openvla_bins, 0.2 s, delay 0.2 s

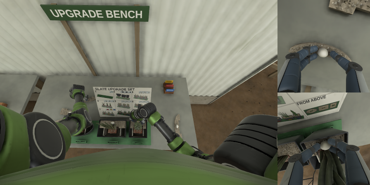R -8 211 865, 5 53 85, 99 10 -12, 20, tips 0 -17 145, 12 19 147, -12 20 147. L -491 58 1070, 6 33 94, -100 7 4, 32, tips 0 25 146, 12 -24 147, -12 -24 146. Base. Camera 1021, 0 -43 -90

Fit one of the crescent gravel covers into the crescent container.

128 128 128 128 128 128 76 128 127 128 128 127 128 128 126 128 128 128 128 128 128 128 34 128 126 128 128 130 128 128 131 128 128 128 128
